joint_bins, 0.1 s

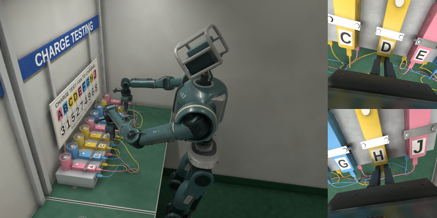R joints 48 44 -46 71 59 -92 14, 519 -377 96, -1 -1 -100, 2 -100 1, 11. L joints 59 -4 -63 55 50 -93 52, 514 -33 96, -2 -1 -100, 2 -100 1, 11. Torso joints 480. Base. Camera 111 1105 1068, 8 -84 -53, -99 -13 6

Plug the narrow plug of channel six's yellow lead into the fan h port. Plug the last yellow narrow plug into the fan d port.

126 130 129 133 129 128 130 0 126 130 128 134 128 126 131 1 128 128 128 128
